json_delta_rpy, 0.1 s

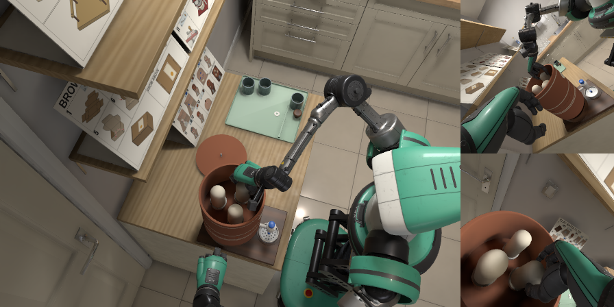R 483 18 318, 0 -1 -100, 94 -33 1, 31, tips 16 15 124, 15 76 125, 6 45 63, -10 43 56, -22 42 51. L 485 300 388, 19 -25 -95, -4 97 -26, 24, tips 15 -27 124, 23 -67 125, 6 -66 125, -10 -40 66, -22 -40 59. Base. Camera 381 484 1556, 13 -42 -90, -96 -29 0

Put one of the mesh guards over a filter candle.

{"right": {"position": {"x": -0.1, "y": -0.8, "z": -0.7}, "rotation": {"roll": 0.0, "pitch": 0.0, "yaw": 8.8}, "grip": 0.33, "thumb": {"thumb_x": -0.5, "thumb_y": -1.7, "thumb_z": 0.3}, "index": {"index_x": -0.1, "index_y": 1.4, "index_z": 0.2}}}
